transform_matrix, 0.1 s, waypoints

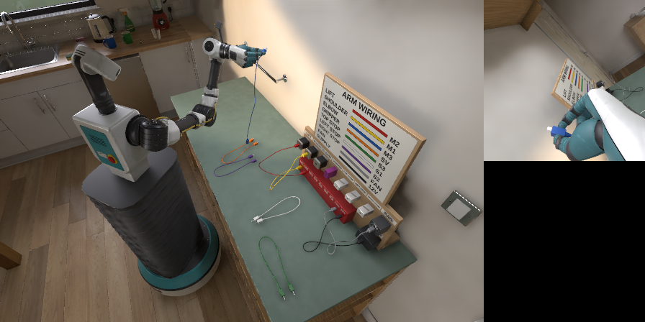R 520 -411 562, 63 -77 -11, -77 -63 -1, 2, tips 15 34 124, 16 57 125, 7 46 63, -10 43 56, -22 42 51. Base. Camera -481 -854 1039, 60 35 -72, 45 -89 -6
matrix: 0.060 -0.773 0.632 0.520 -0.095 -0.634 -0.767 -0.411 0.994 -0.014 -0.111 0.562; gripper: 0.002; thumb: 0.015 0.034 0.124; index: 0.016 0.057 0.125; middle: 0.007 0.046 0.063; ring: -0.010 0.043 0.056; little: -0.022 0.042 0.051
base: 0.000 0.000 0.000

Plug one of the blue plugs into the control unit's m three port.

matrix: 0.063 -0.774 0.630 0.462 -0.105 -0.633 -0.767 -0.363 0.993 -0.018 -0.121 0.561; gripper: 0.000; thumb: 0.018 0.053 0.117; index: 0.020 0.037 0.117; middle: 0.007 0.045 0.062; ring: -0.010 0.043 0.055; little: -0.021 0.040 0.053
